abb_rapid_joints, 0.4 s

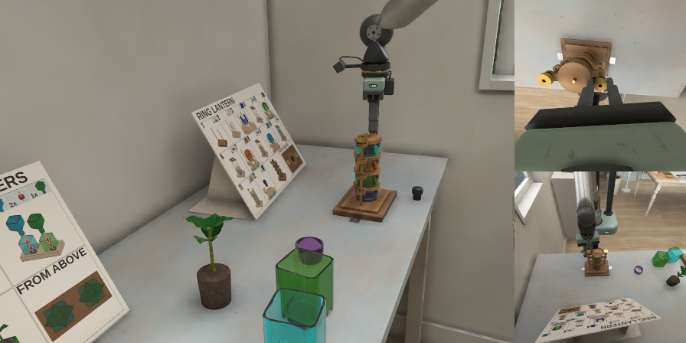R joints 34 15 32 116 -10 52 -6, 463 -44 198, 0 0 -100, 16 -99 0, 23. Torso joints 468. Base. Camera 211 1046 489, 45 -83 -34, -89 -46 -6
MoveAbsJ [33.5,15.1,31.5,116.1,-10.0,51.5,-5.9], vmax, fine, tool0;
g_MoveTo 23.4;
Set_torso [468.3];
Set_base [0.0,0.0,0.0];

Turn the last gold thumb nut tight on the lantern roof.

MoveAbsJ [25.4,13.9,22.1,116.3,-6.6,51.0,40.2], vmax, fine, tool0;
g_MoveTo 17.5;
Set_base [0.0,0.1,0.0];
